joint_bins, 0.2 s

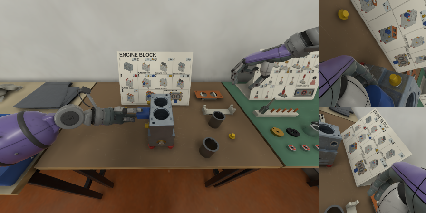R joints 129 72 -86 93 108 -69 -24, 531 -318 1042, 0 0 -100, 71 71 0, 38, tips 15 20 124, 24 73 125, 6 74 125, -10 40 66. L joints 70 66 -57 120 95 -30 105, 472 78 940, 3 -100 0, -59 -2 80, 41, tips 23 -19 124, 24 -74 125, 6 -76 126, -10 -43 55. Torso joints 384. Base. Head 0 45. Camera 183 0 1266, 71 0 -71, 0 -100 0

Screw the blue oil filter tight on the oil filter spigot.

128 128 128 127 128 128 128 103 128 128 128 128 128 128 128 128 128 128 128 128 128 128 128 128 129 128 127 115 129 131 128 128 126 128 128 127 128 128 128 128 128 128 128 128 128 128
